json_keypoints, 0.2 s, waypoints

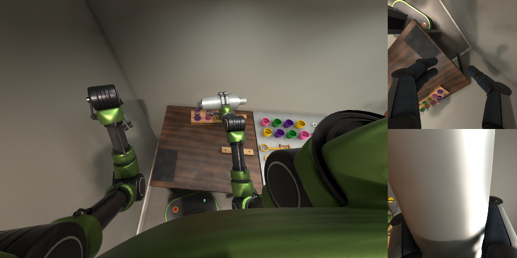R 587 -311 289, 99 -16 0, 0 0 100, 35, tips 0 -36 143, 12 16 143, -12 17 143. L 537 197 322, 0 0 -100, 90 43 1, 56, tips 0 37 146, 12 -35 146, -12 -35 146. Base. Head -15 60. Camera 98 -21 884, 48 -13 -87, -27 -96 0
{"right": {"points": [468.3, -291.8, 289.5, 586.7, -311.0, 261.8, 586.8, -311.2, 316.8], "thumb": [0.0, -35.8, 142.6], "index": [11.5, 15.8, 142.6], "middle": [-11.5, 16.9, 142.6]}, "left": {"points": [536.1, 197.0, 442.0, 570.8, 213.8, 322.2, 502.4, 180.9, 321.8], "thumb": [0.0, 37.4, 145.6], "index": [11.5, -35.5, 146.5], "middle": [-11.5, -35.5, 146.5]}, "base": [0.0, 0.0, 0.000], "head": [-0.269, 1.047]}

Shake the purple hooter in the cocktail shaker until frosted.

{"right": {"points": [469.7, -174.8, 290.6, 588.7, -159.5, 270.1, 588.8, -159.7, 310.5], "thumb": [0.0, -0.3, 131.7], "index": [11.5, -9.4, 132.0], "middle": [-11.5, -13.0, 128.7]}, "left": {"points": [535.5, 198.0, 442.1, 570.3, 214.6, 322.3, 501.9, 181.6, 321.9], "thumb": [0.0, 38.1, 145.9], "index": [11.5, -37.1, 146.9], "middle": [-11.5, -37.1, 146.9]}, "base": [0.0, 0.0, 0.001]}
